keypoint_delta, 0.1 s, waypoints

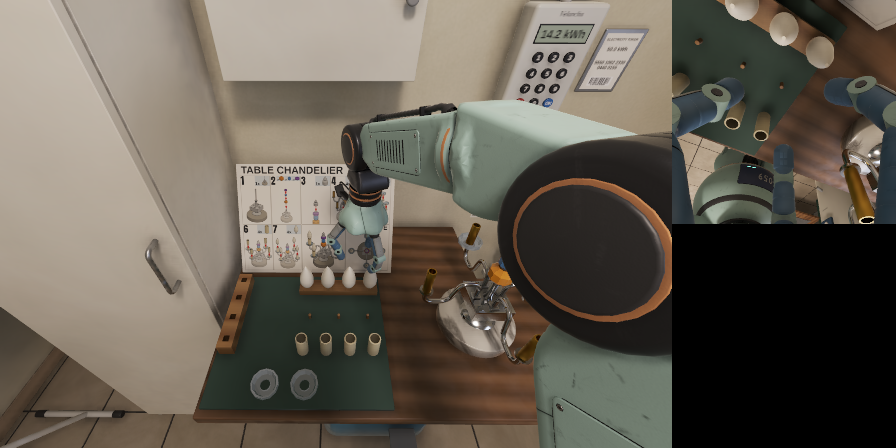R 53 454 422, 0 100 -1, 100 0 0, 66, tips 0 -41 146, 35 21 146, -36 20 147. Base. Head 0 41. Camera 636, 0 66 75, 100 0 0

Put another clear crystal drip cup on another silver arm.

R420530449496500503504500501t500501500i500499500m501499500 B501499500 E499500
